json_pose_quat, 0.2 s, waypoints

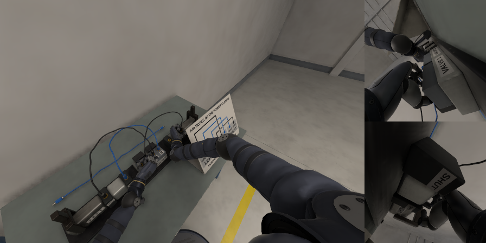R 690 -181 98, 61 -79 -9, 79 61 4, 16, tips 17 25 106, 18 69 108, 7 44 70, -10 41 62, -22 40 56. L 540 66 102, 98 16 -8, -16 98 -8, 16, tips 17 -25 106, 17 -69 108, 7 -43 71, -10 -42 61, -22 -40 56. Base. Camera 128 -22 746, 68 -19 -71, -27 -96 0
{"right": {"position": [0.690, -0.181, 0.098], "rotation": [0.611, 0.340, 0.656, -0.283], "gripper": 0.016, "thumb": [0.017, 0.025, 0.106], "index": [0.018, 0.069, 0.108], "middle": [0.007, 0.044, 0.070], "ring": [-0.010, 0.041, 0.062], "little": [-0.022, 0.040, 0.056]}, "left": {"position": [0.540, 0.066, 0.102], "rotation": [0.680, -0.089, 0.728, 0.026], "gripper": 0.016, "thumb": [0.017, -0.025, 0.106], "index": [0.017, -0.069, 0.108], "middle": [0.007, -0.043, 0.071], "ring": [-0.010, -0.042, 0.061], "little": [-0.022, -0.040, 0.056]}, "base": [0.000, 0.000, 0.000]}

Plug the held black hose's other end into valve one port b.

{"right": {"thumb": [0.017, 0.026, 0.106], "index": [0.017, 0.069, 0.108], "middle": [0.007, 0.043, 0.074], "ring": [-0.010, 0.041, 0.064], "little": [-0.022, 0.040, 0.057]}, "left": {"middle": [0.006, -0.043, 0.073], "ring": [-0.010, -0.041, 0.066], "little": [-0.022, -0.040, 0.057]}}
